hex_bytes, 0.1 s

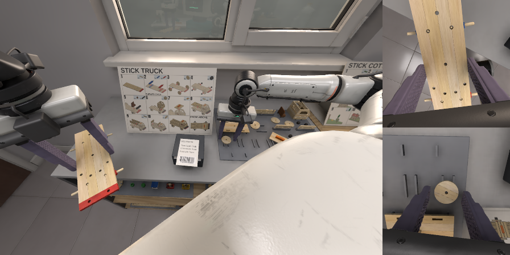R 163 459 347, 0 100 0, -99 0 16, 55. L -247 284 155, 0 100 0, 84 0 54, 72. Base. Head -33 49. Camera 500, 0 75 66, 100 0 0

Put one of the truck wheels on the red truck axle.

7F580183680080080092480080080080080080084D800800800800800
